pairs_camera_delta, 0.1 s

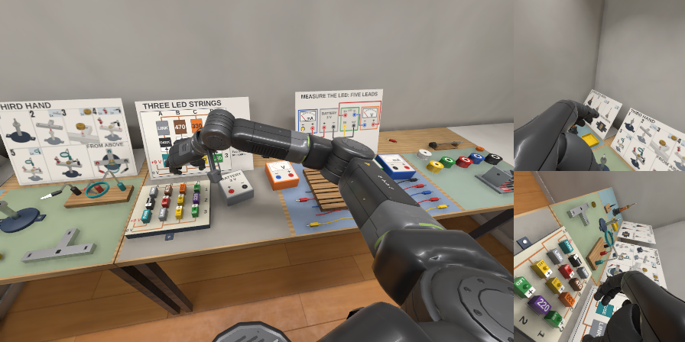R -210 -8 584, -12 32 94, -98 9 -16, 50, tips 15 14 124, 23 79 125, 6 79 125, -10 40 66, -22 39 59. L -512 -12 167, -14 -11 98, 92 35 17, 96, tips 15 12 123, 21 -106 124, 4 -106 125, -13 -107 122, -28 -104 102. Base. Head -25 40. Camera 560, 3 -73 -69

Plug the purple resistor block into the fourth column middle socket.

R: position x=+0 y=-7 z=+2 rotation rx=+0.1 ry=+0.0 rz=+0.1 grip=-1 thumb thumb_x=+0 thumb_y=+0 thumb_z=+0 index index_x=+0 index_y=+1 index_z=+0 middle middle_x=+0 middle_y=+0 middle_z=+0 ring ring_x=+0 ring_y=+0 ring_z=+0 little little_x=+1 little_y=+0 little_z=-1 | L: position x=+0 y=+0 z=+0 | base forward=+0 left=+0 turn_left=+0.0 | head pan=+0.1 tilt=-0.1
